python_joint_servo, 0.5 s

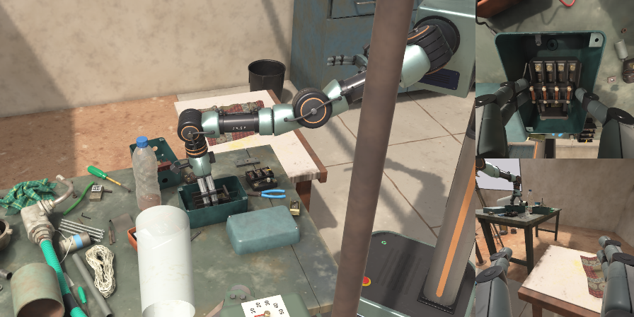R joints 1 39 60 133 -79 -30, 481 -349 840, 50 87 -7, 87 -48 13, 126, tips 0 -75 146, 12 74 147, -12 74 147. L joints 52 35 29 23 -96 104, 538 563 833, -11 -11 -99, 69 -72 0, 71, tips 0 40 145, 12 -48 146, -12 -48 147. Torso joints 699. Camera -162 1614 1842, 41 -71 -58, -87 -49 0
right.servo_j([0.010, 0.673, 1.051, 2.313, -1.379, -0.516])
right.gripper.move(0.126)
right.move_thumb(0.000, -0.075, 0.146)
right.move_index(0.012, 0.074, 0.147)
right.move_middle(-0.012, 0.074, 0.147)
left.servo_j([0.910, 0.613, 0.509, 0.401, -1.667, 1.809])
left.gripper.move(0.071)
left.move_thumb(0.000, 0.040, 0.145)
left.move_index(0.012, -0.048, 0.146)
left.move_middle(-0.012, -0.048, 0.147)
torso.move(0.699)

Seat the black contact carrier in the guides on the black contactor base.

left.servo_j([0.888, 0.625, 0.562, 0.422, -1.699, 1.819])
left.gripper.move(0.072)
left.move_index(0.012, -0.045, 0.147)
left.move_middle(-0.012, -0.052, 0.147)
